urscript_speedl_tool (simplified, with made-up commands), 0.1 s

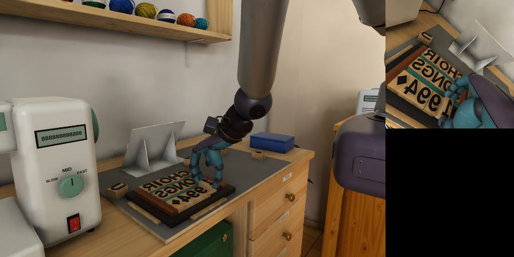R 33 249 556, 1 100 2, -71 -1 70, 37, tips 15 20 124, 24 72 125, 6 73 125, -10 42 56, -22 41 51. Base. Camera 1062, 0 20 98, 100 1 0

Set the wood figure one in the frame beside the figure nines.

speedl(in_tool([0.004, -0.002, 0.008, 0.00, 0.00, 0.00]), a=5)
rq_move(195)
set_thumb([0.000, 0.000, 0.000])
set_index([0.000, 0.000, 0.000])
set_middle([0.000, 0.000, 0.000])
set_ring([0.000, 0.000, 0.000])
set_little([0.000, 0.000, 0.000])
set_base([0.000, 0.000, 0.00])
